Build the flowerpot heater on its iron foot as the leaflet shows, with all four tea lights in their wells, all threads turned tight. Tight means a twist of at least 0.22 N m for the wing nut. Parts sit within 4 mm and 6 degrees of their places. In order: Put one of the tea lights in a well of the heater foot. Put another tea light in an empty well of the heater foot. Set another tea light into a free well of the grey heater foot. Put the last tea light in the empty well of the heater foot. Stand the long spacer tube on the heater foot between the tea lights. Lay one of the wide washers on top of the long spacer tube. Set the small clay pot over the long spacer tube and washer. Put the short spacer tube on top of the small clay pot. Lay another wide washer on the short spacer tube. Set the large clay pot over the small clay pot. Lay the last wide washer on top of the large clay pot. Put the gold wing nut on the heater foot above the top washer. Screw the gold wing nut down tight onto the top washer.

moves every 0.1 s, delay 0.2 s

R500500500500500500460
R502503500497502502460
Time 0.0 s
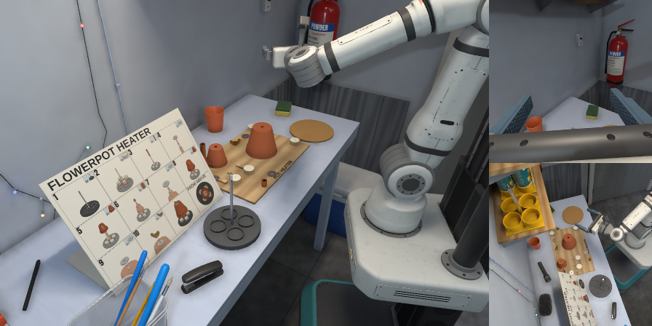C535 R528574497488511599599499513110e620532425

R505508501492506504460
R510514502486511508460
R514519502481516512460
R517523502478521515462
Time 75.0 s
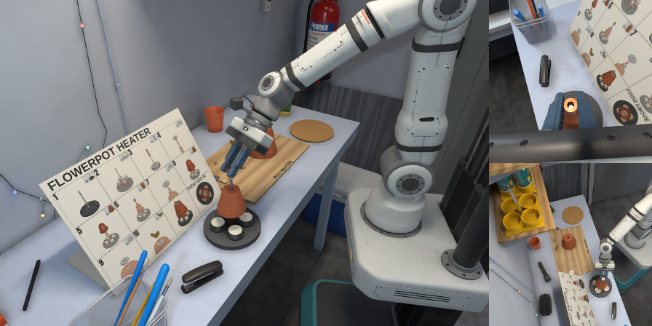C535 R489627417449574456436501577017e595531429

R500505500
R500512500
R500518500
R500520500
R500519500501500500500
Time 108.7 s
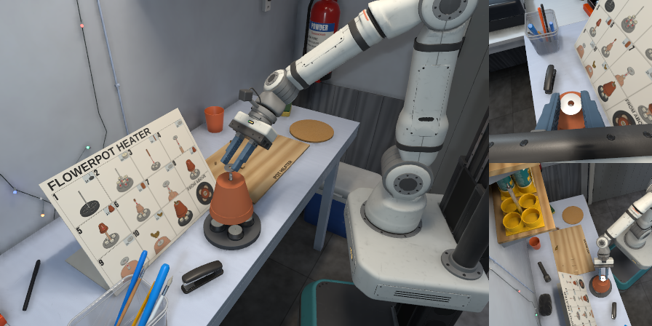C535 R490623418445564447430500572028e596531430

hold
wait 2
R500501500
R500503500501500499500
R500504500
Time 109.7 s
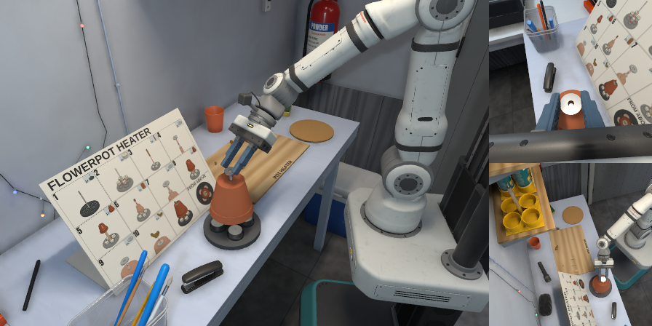C535 R490625418445565447430500572028e595531430

R500502500
R500502500
R500503500
R500503500
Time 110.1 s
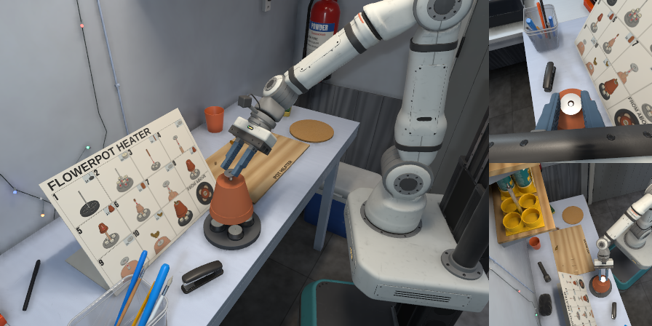C535 R490626418445565447430500572028e594531431

R500503500
R500503500
hold
hold
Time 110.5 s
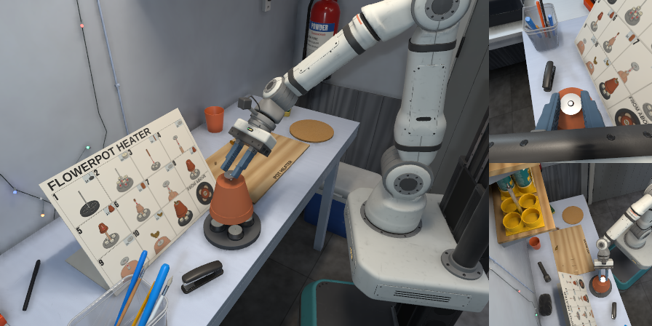C535 R490627418445565447430500572028e593531431

hold
R500505500
R501510500500500499500
R500509500
R500504500501500499512
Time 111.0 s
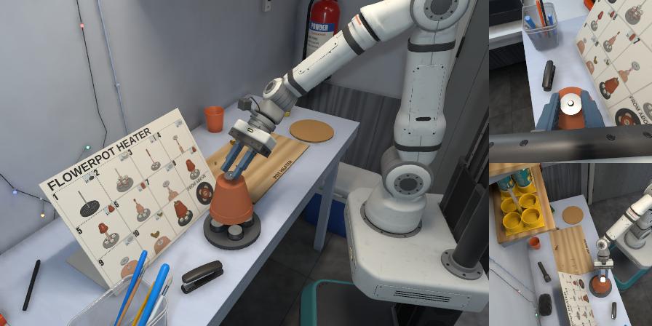C535 R490628418445565447430500572028e592531431

R500501500
R500501500500500500500
hold
hold
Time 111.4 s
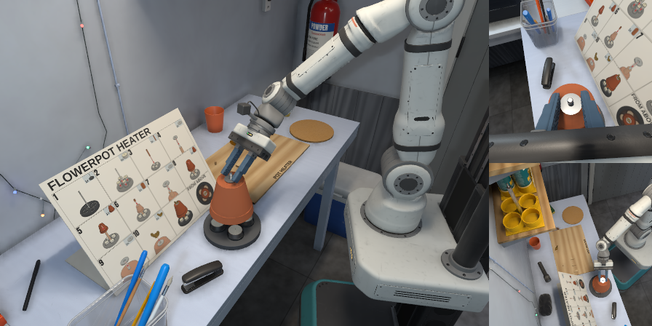C535 R490630418446566448430500572032e591532431

hold
R505495505
R509490513
R513490526501501500500
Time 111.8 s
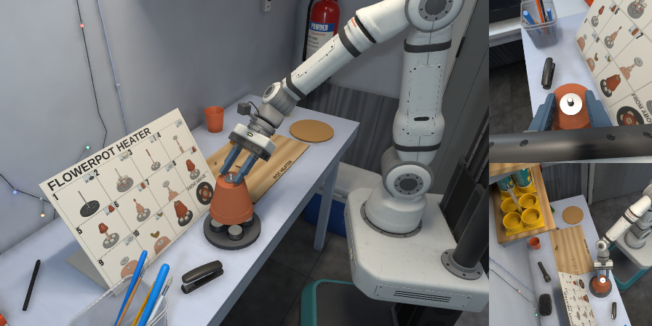C535 R490631418446566447430500572040e590532431

R513497537502501498500
R511507548504503495500
R508513556507505492492
R504518560509506490500
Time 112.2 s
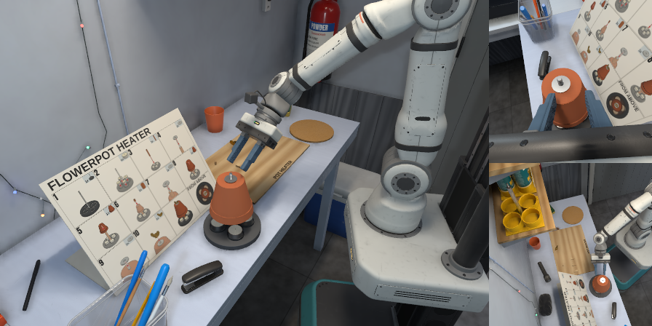C535 R495628430447568449431500573040e594531432

R501520560510507488500
R497522560510507487500
R496521560510507487500
R495522560510508486500
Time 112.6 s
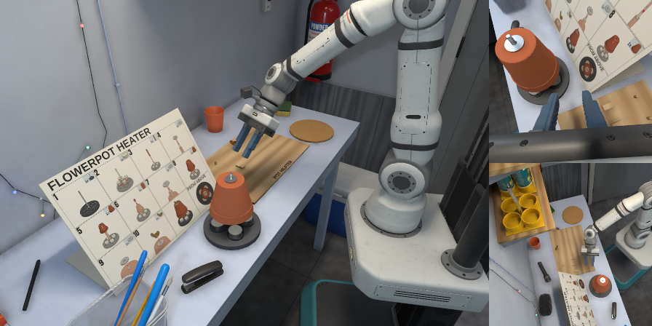C535 R496635454453580462438500578032e589532437

R495522560510508486500
R494521559510508486500
R495521560509507486500
R495521559508507486500
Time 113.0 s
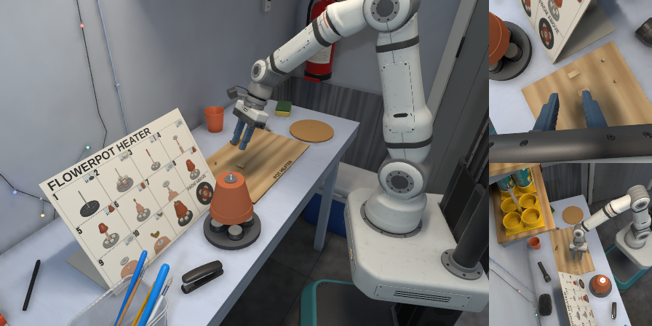C535 R494644478466592478446500584032e578536446

R496521559508508486500
R496521558508508486500
R496522557508507486500
R496524554506506488500
